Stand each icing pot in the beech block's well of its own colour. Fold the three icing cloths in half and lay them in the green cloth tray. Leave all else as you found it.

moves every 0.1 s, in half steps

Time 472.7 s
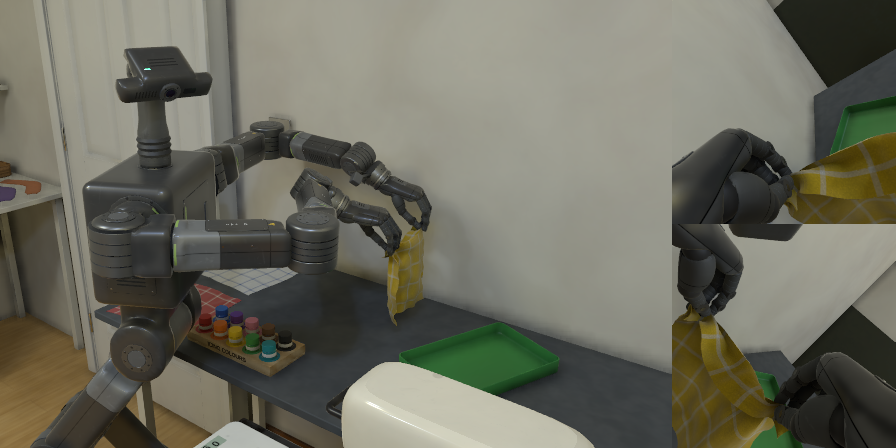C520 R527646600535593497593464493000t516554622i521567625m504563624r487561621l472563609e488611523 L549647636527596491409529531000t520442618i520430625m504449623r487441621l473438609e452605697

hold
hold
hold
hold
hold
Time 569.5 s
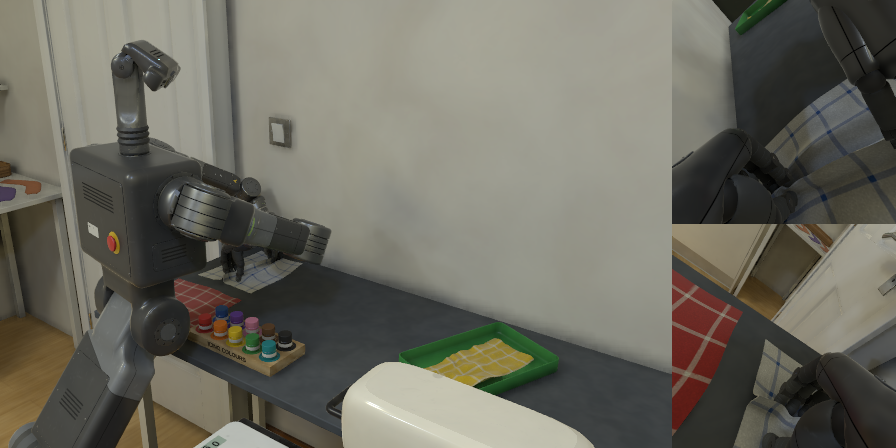C520 R425704692495600505429493570025t516525625i521565625m504566625r488567621l472568609e483645608 L450705724501600499419501559000t516457622i521444627m504445625r487452622l473450609e370622715

R497504503t499503499i500495500m500495500r500496500l500494500
R496504506i500495500m500495500r500496500l500494500
R496504506i500495500m500495500r500496500l501494500
R495504504t499503499i500494500m500495500r500496500l501494500
R497504503i500494500m500495500r500496500l500494500
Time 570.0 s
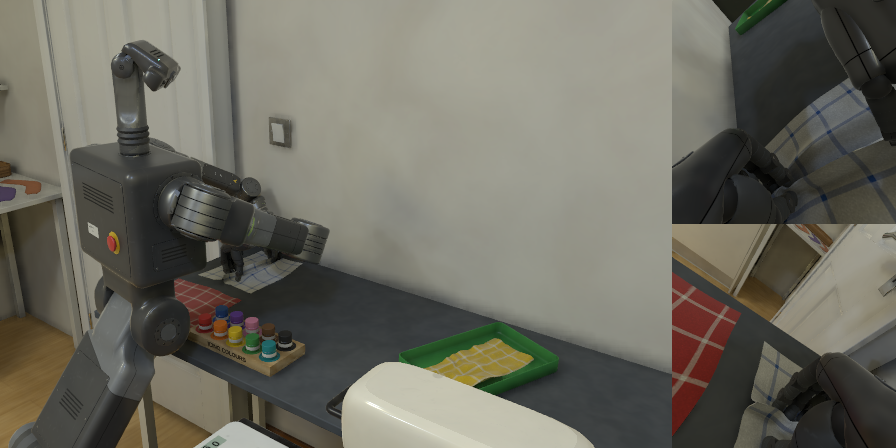C520 R424704693495600504429493570021t515522625i521558626m504558625r488561621l473559610e482645609 L450705724501600499419501559000t516457622i521444627m504445625r487452622l473450609e370622715

R497504503i500494500m500495500r500496500l500494500
R497504503t500504500i500494500m500495500r500496500l500494500
R495504504i500494500m500494500r500496500l500494500
R495506504i500493499m500494500r500495500l500495500
R497506503m500494499r500495500
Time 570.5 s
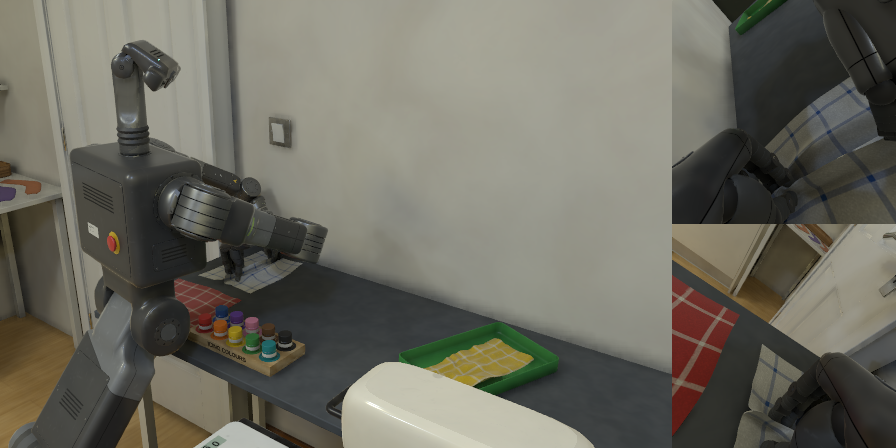C520 R423704694495600504429494570017t515518625i521550625m504551626r488555621l472551610e481645610 L450705724501600499419501559000t516457622i521444627m504445625r487452622l473450609e370622715

Rt500517497i500495498m500498498r500493500
Rt502531492i499490496m501496497r500493500
Rt503543486i498485493m501494496
Rt504534485i498485492m501493496
Rt504534485i497484491m500493497
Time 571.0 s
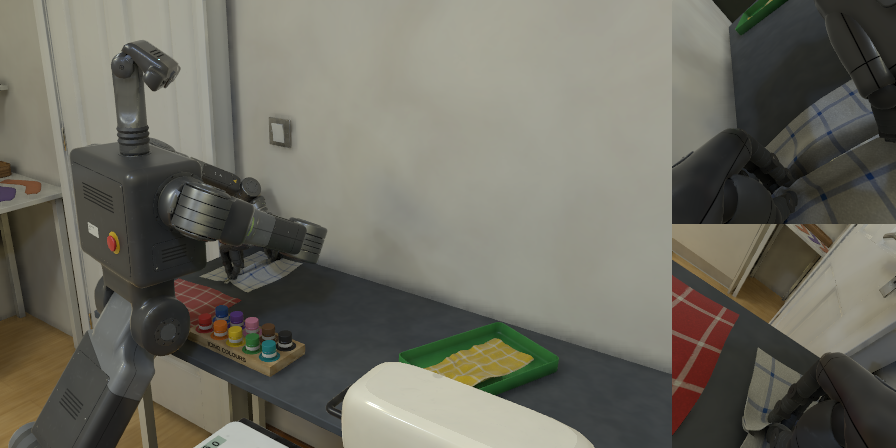C520 R423705694495600505429493570000t515533623i521546624m505547623r488547622l472549610e481645610 L450705724501600499419501559000t516457622i521444627m504445625r487452622l473450609e370622715

Rt504534485i498483491m500492497
hold
Rt505533485m502492496
hold
Rm502491496 L502498499500500500500
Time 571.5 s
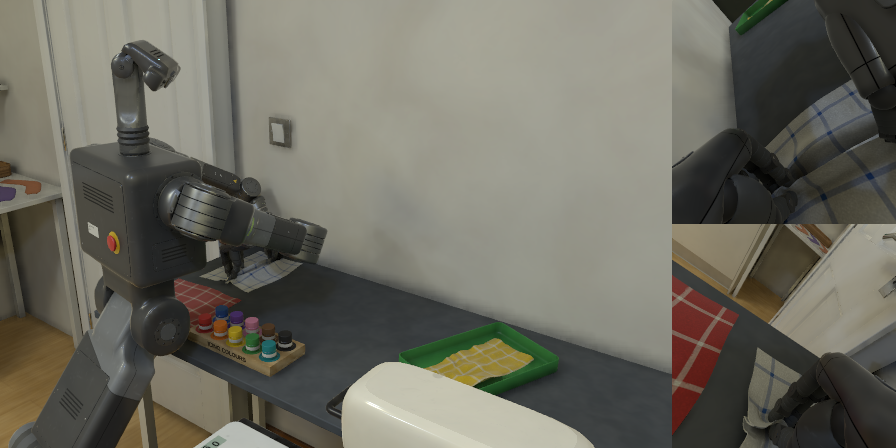C520 R423705694495600505429493570000t514536623i521548625m504546624r488547621l472549610e481645610 L450705724501600499419501559000t516457622i520444627m504445625r487452622l473450609e370622715

hold
hold
Li499525489
hold
L499498498500500500500
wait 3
R501504496497500497500t505531486 L499502498503500501500t503473486
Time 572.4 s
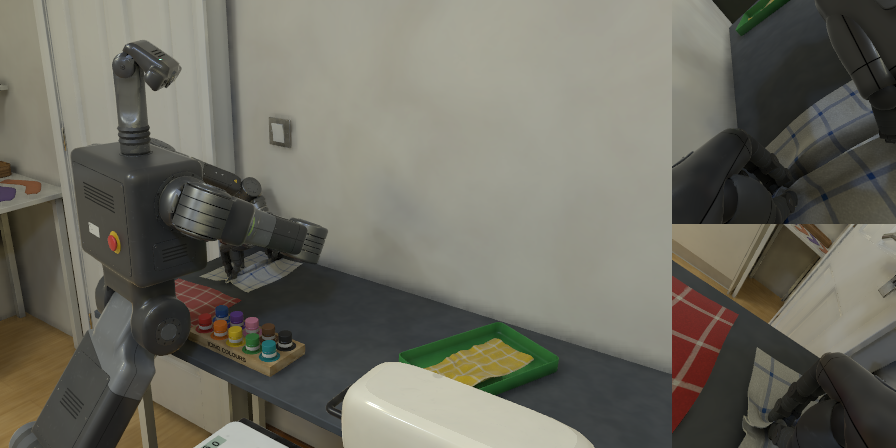C520 R423705695495600505429493570000t514535623i521548625m506546625r488547621l472549610e481645609 L451705724501600498419502559000t516457622i520444627m504446625r487452622l473450609e370622715

R501504496494500494500t504525491i499487494m499495497r500503500l500502500 L499506498t502480491i499519492m501505497r500498500l499498500
R501506496493500492500t502509498i500503499m499506500r499511501l499510501 Lt500498499i500503498m501497500r500493500l498491501
R501508497494500494500t501503501i501509502m498508501r500507500l500507500 L498506501t499506502i501499499m500497501r500494499l500491500
Rt502495501i503512500m499514500r500511500l499511500 Lt499513503i501492499m500492501r500490500l500488500
R499506496497500499500t502489501i502518500m499517500r501507499l501512499 Lt499518503i501488499m500490501r500487500l501489499
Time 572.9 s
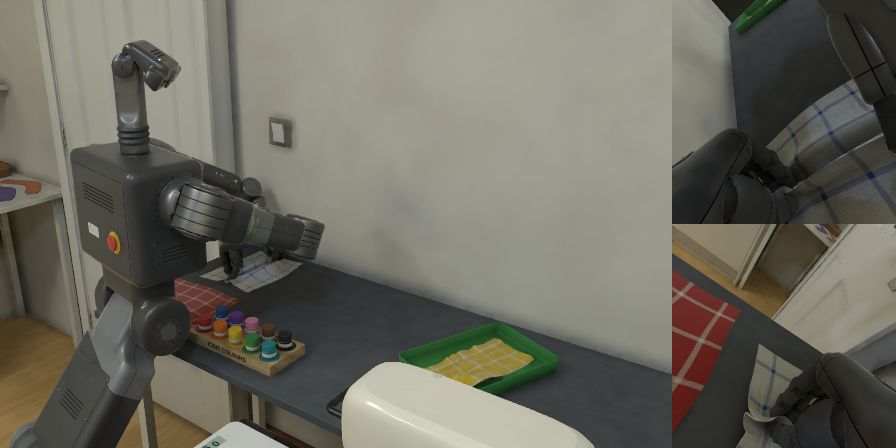C520 R423705694499600500429499570001t514538624i521553625m504554625r487556622l472558610e479643612 L451705724501600499419501559005t515462624i521443626m504442625r487445621l472441609e370622715

Rt502487501i502518500m499517500r500508500l501510499 Lt500512501i500488499m500492500l500493500
Rt502486501i501516499m500510500r500507500 Li500489499m500494500l500495500
Rt502487502i500510500 Lt500508500m500496500l500498500
Rt502485501i500509500m500505501r500505500l500503500 Lt500511501i500496500m500494501r500497500l500496500
Rt502485502m500504501 Lt499512501i500500501m500494501r500497500
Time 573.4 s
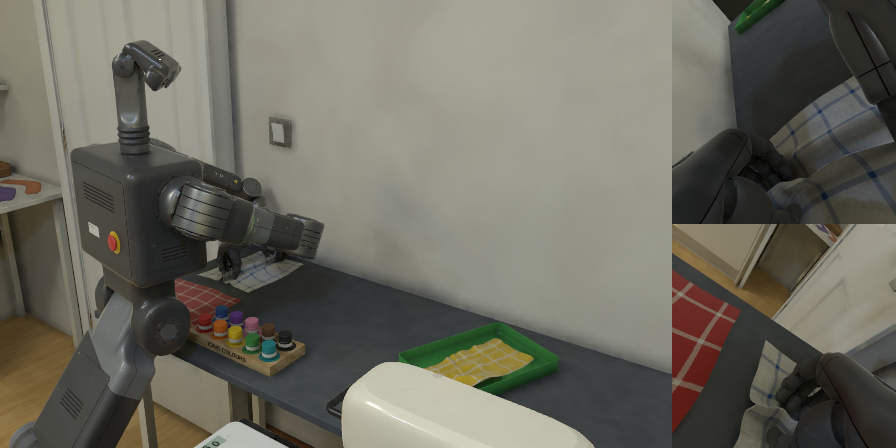C520 R423705695499600500429500570026t515530623i522573624m504570624r488566621l473568609e479643612 L451705725501600499419501559023t515470623i521429624m504434624r487434622l472432609e370622715

Rt501500501i499503501m500502501 Lt499512501i500502501m500494501
Rt501514498i499494500m500497500 Lt500500501i500498501m500499501r500502500l500502500
R504506494t502527492i499486498m500493498 Lt501490499i500501500m500503500
Rt503533487i499482497m501490498 Lt502481496i500505499m500505499
Rt502521490i500489498m501492498 Lt502479494i500507498m500505498
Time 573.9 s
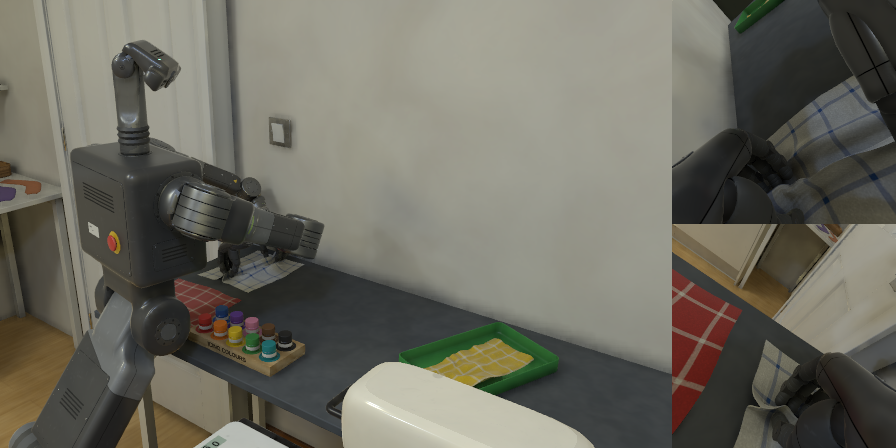C520 R423705694500600500429500570001t517550617i521564623m504567624r488568621l472570609e479643612 L450705725501600500419501559023t515470623i521429625m504434625r487434621l472432609e370622715

Rt500502499i500497500m500497500r500501500l500501500 Lt501490497i500505499m500502499r500499500l500499500
Rt499484506i500502501m500503501r500502500l500502500 Lt499509502i500500501m500496501r500496500l500496500
Rt498472508i500505502m500506502r500503500l500503500 Lt498519505i500497502m500493502r500494500l501494500
Rt498473507i500506502m500506502 Lt499517504i500496501
Rt499484503i500507502m500506502 Lm500496501
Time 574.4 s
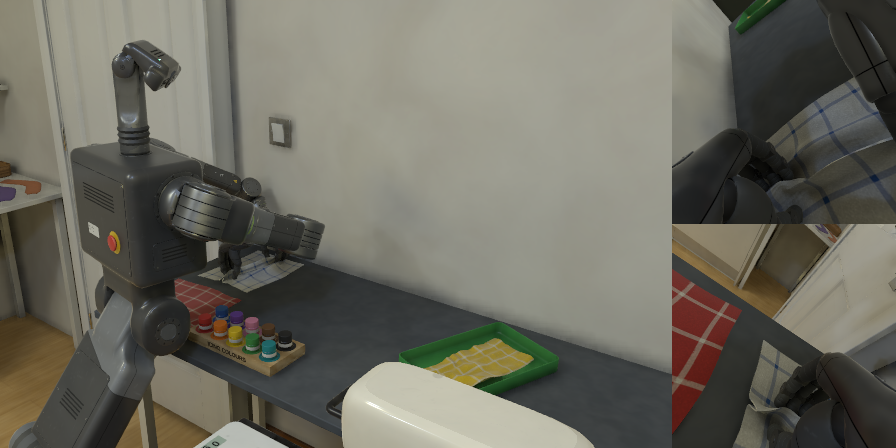C520 R423705694499600500429499570020t516531623i521566624m504567624r488571622l472573609e479643612 L450705725501600499419501559027t515473624i521431625m504431625r487429622l473427609e370622715

Rt499490502i500508502 Lt500505500i500496500m500497500
Rt499491501m500505501 Lt500506500m500496500
Rt499491501i500509501 Lt500507501i500496501
Rt499491501m499504501 Lm500497501
Rt500490501i501511501m499506501r500502500l500502500 Lt500509501i501493501m500495501r500497500l500497500
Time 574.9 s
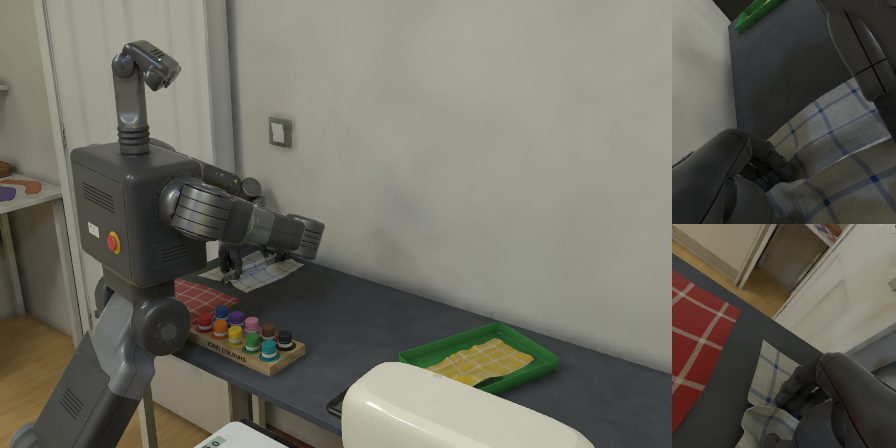C520 R423705694499600500429499570030t515525624i521569625m504571625r488571622l472573609e479643612 L450705725501600500419501559032t515476624i521430625m504428625r487428622l473426609e370622715

Rt500488501i501511501m499507501r500503500l500503500 Lt500509501i501492501m500495501
Rt500488501i501511501m500507501 Lt501509501m500495501
Rr500501500 Lt501508500i500493500
Rt500489501i500510501m500507501r500503500l500503500 Lt501509500i500492500m500495500r500498500l500498500
R502508495t500489501i500509500 Lt500510500i500492500m499494500r500497500l500497500
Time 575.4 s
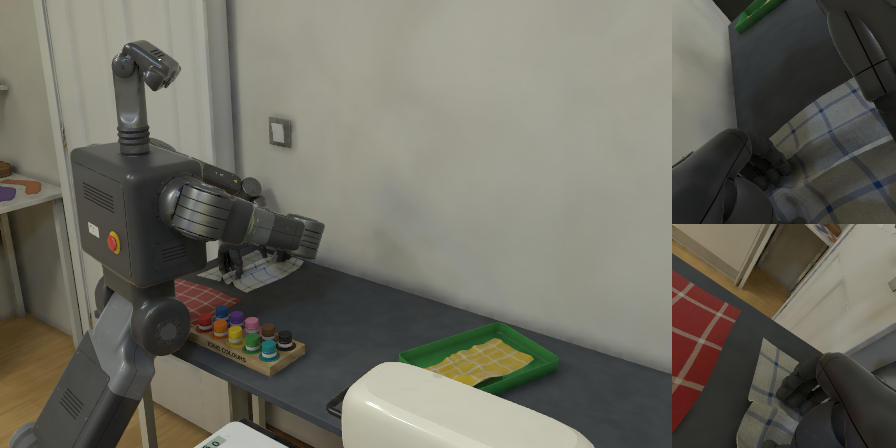C520 R423705694499600500429499570043t515518624i521576626m504576625r488575622l472577609e479643612 L450705725501600500419501559045t515483624i521423626m504425625r487425622l473423609e370622715

Rt500488500i500510499m500507500r500504500l500504500 Lt500509500i500493500m499493500r500496500l500496500
Rt500488499i500509499m500507500r500503500l500504500 Lt500510500i500492499m500492500r500496500l500496500
Rt500486499i500503500m501507500r500504500l500504500 Lt500510500i500493499m500493500r500496500l500496500
Rt500485499i500498500m501507500r500504500l500504500 Lt500512500i499493499m500492500r500495500l500495500
Rt500485499i500498500m501510500r500506500l501502500 Lt500513500i500499501m500493500r500495500l500495500
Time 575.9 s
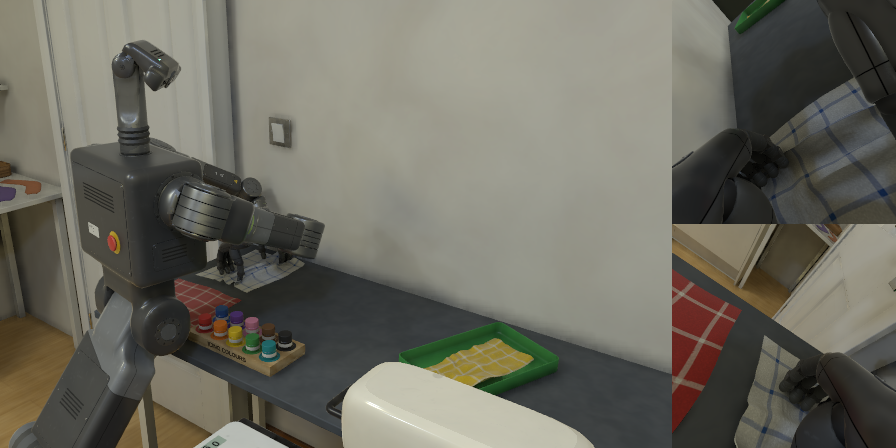C520 R423705694500600500429500570058t515510624i522587625m504581625r487580622l472582609e479643612 L451705724501600500419501559059t515488624i521414625m504416625r487419622l473417609e370622715

R502506495i499497500l501502500 Lt501513500i500501501m500493500r500495500
R502506495t500503501m500501501r500498500l500499500 Lt501511499l500498500
Rt501518501i499493501m500494501r500495500l500497500 Lt500505499r501500500l500501500
Rt502532498i499486500m500490500 Lt500493500i500503500m500501500r500503500l500503500
Rt503543493i500482498m500487498 Lt501484499i500507500m500504500
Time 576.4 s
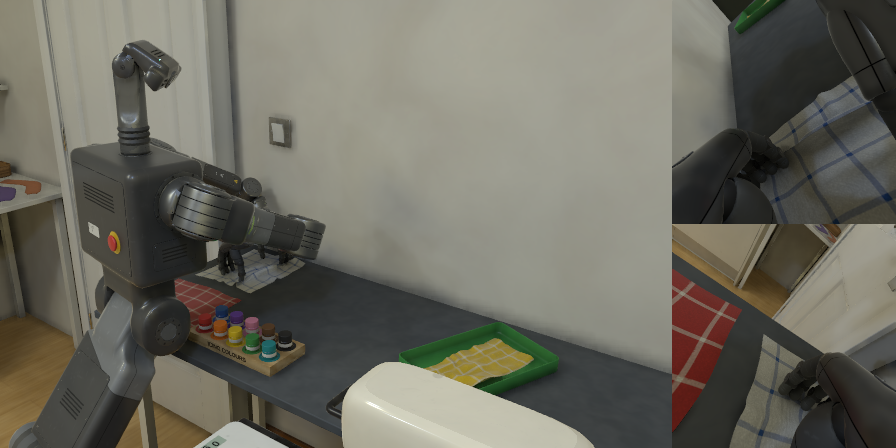C520 R424705694499600500429499570057t515510624i521581626m505584625r487580622l473581609e480643612 L451705724501600500419501559066t515493624i521414626m504411625r488415622l473414609e370622715

Rt502533494m500488499r500498500l500498500 Lt501477498i500511499m501507500
R501506496t501515496i500488498m500491499r500493500l500493500 L499502496t501483499i500508500r500502500l500501500
R504502492t498478505i500503501m499504502r500499500l500499500 L501500496t501490499m500504500r500504500l500503500
R504496492t498469505i500512501m499511501r500507500l500504500 L501494496t500503500i500501500m500501500r500501500l500501500
R502488495t498470504i501519501m500516501r500513500l500510501 L499486496t499513501i500494500m500496500r500495500l500495500
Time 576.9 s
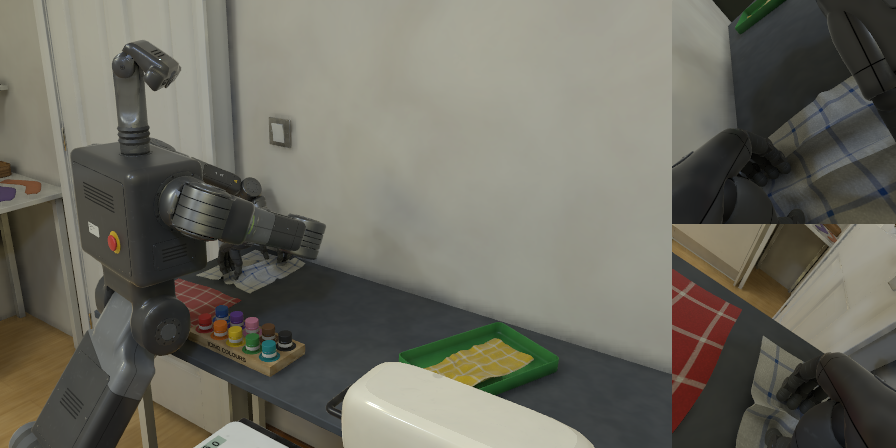C520 R424705694499600500429499570038t516523624i521576625m504576625r487578622l473579609e480643611 L451705724501600499419501559041t516476623i521422625m504418625r487420622l473418609e370622715

R499480498t499481501i501517500m500513501 L499476496t499519501i500490500m500493500r500491500l500492500
R499474498t500491500i500505500m500506500 L499472496i500491500l501496500
R499478496t500498500i500498500l500503499 L499478496t500509500l500497499
R499484496i500496500 L499486498
L501492497
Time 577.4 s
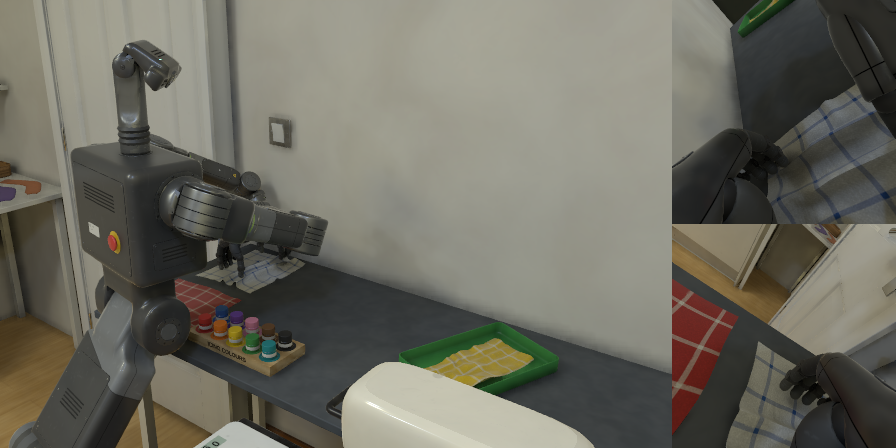C520 R423700694500600500429500570067t515506624i521589626m504588625r487588622l473588610e481641612 L450700724501600499419501559068t515495624i521411625m504411625r487411622l473411609e368619715

R501496497i500499500
hold
hold
L499498496
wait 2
R499496496
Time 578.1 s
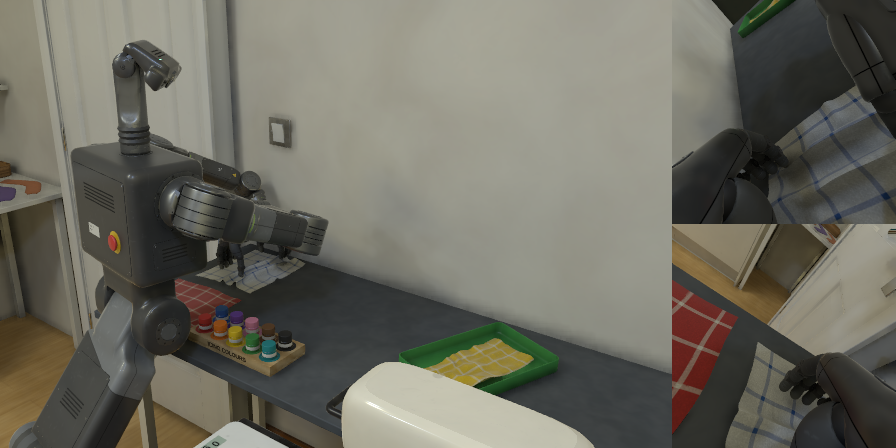C520 R424700694500600500429500570066t515506625i521588626m504588625r487588622l473588610e481641612 L450700724501600499419501559069t515495624i521411625m504411625r487411622l473411609e368619716

hold
hold
hold
R502498495r500497500l500499499 L501498497502498499500t500496500i500501500m500501500r500502500l499500500
R504498494t501508500i500496500m500498500r500495500l500497499 L502498499502496499500t500490500i500504500m500502500r500505500l500503500
R504498494t500502500i500498500r500498500l500502499 L502496499t500496500i500505500m500505500l500502500
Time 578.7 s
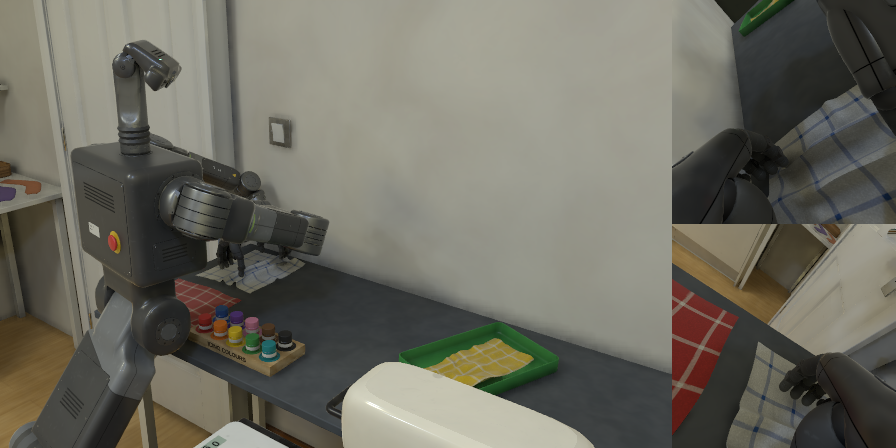C520 R424700693500600500429500570064t515508625i521587626m504587625r487585622l473585610e482641611 L451700724501600500419501558064t515491624i521413625m504412625r487413622l473413610e368619716

R504496492t500504500i500496500m500495500r500495500l499500499 L502496499500498500500t500491500i500505500m500503500r500505500l500503499
R504496492t500504500i500495500m500495500r500495500l499497499 L504496499502498499500t500499500i500502500r500502500l499495499
R504498494t500504500m500495500l500495500 L504496499502496499500t500497500i500505500m500505500r500505500l499498499
R504498494t500504500i500495500m500495500r500495500l500495500 L504496499l500502499
R504496492t500504500i500495500m500495500r500495500l500494500 L502496499502498499500t500497500i500505500r500505500l500507500
